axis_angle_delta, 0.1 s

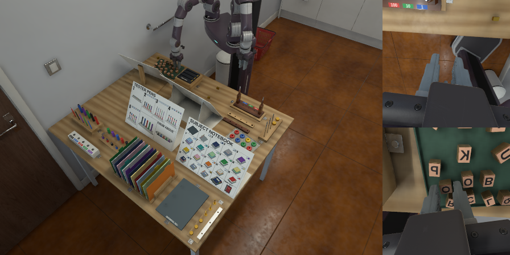R 430 -42 37, -1 0 -100, 68 -73 -1, 23. L 138 431 269, -1 0 -100, 35 -94 -1, 23. Base. Camera 1013 1646 1420, -24 -59 -77, -91 41 -3

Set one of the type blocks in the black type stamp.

right position: 0.0 0.1 -0.8; rotation: 0.05 -1.00 -0.09 0.1
left position: 0.0 0.0 0.0
base: 0.0 0.0 0.0
